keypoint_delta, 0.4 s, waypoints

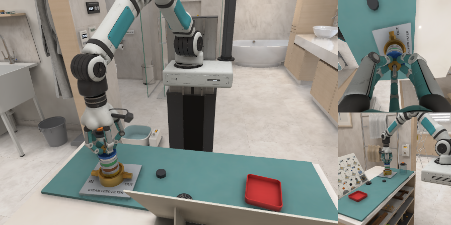R -216 398 556, 0 100 0, -95 0 -30, 26, tips 0 -21 146, 20 -6 146, 12 17 146, -13 16 146, -19 -7 146. Base. Camera 553, -2 46 89, 100 4 0

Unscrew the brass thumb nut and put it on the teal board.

R500499500469500514530500485t500513493i480504489m488484489r513485489l519508489 B500500500
